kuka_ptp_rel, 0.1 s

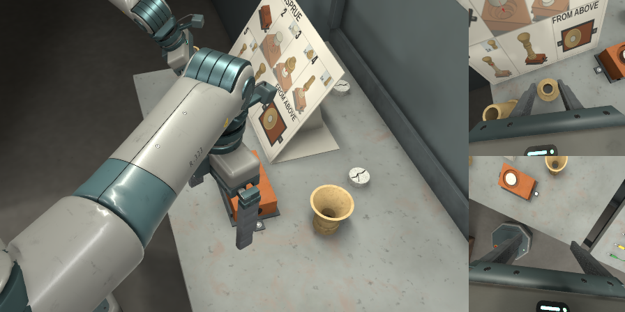R joints -5 118 17 116 120 -87 31, 427 -465 306, 0 0 -100, 0 -100 0, 128. L joints 90 23 -98 100 -116 63 -126, 701 -3 87, 44 -25 -86, -50 -87 0, 57. Torso joints 646. Camera 194 -828 942, 38 53 -76, 83 -56 2

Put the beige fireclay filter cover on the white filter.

L: PTP_REL {A1 -0.86, A2 -0.09, A3 -0.36, A4 -0.28, A5 -0.97, A6 -0.54, A7 0.21}
L: GRIP(76.1)
